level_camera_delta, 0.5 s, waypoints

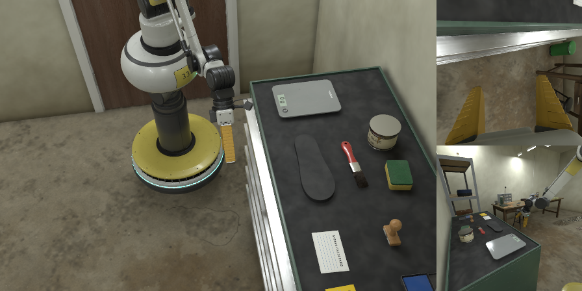R -38 1222 1072, 6 87 -49, 10 -49 -87, 111. Camera 2082, -4 74 68, 100 6 0

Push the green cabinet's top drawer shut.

done
